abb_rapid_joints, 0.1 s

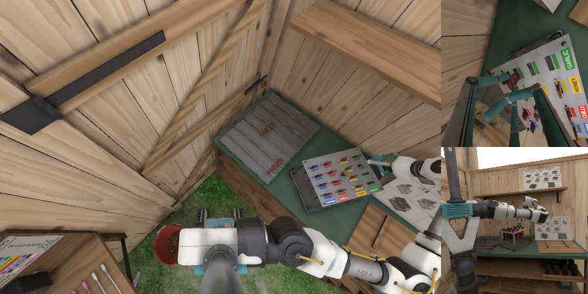R joints 123 116 -96 88 -90 93 17, 326 -685 215, 40 8 -91, -67 71 -23, 45, tips 0 -20 200, -38 -22 122, -19 11 200. Torso joints 391. Base. Camera 49 -14 1033, 42 0 -91, -1 -100 -1
MoveAbsJ [123.3,115.8,-96.2,87.6,-90.0,93.1,17.2], vmax, fine, tool0;
g_MoveTo 44.6;
Set_thumb [0.0,-20.1,199.7];
Set_index [-37.8,-22.3,121.8];
Set_middle [-19.2,11.1,199.9];
Set_torso [390.7];
Set_base [0.0,0.0,0.0];

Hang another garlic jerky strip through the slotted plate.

MoveAbsJ [123.2,115.6,-99.0,86.9,-90.7,92.1,17.2], vmax, fine, tool0;
g_MoveTo 29.5;
Set_thumb [0.0,-17.7,199.1];
Set_index [-37.6,-22.3,121.6];
Set_middle [-16.1,8.1,199.0];
Set_base [0.1,0.1,0.0];
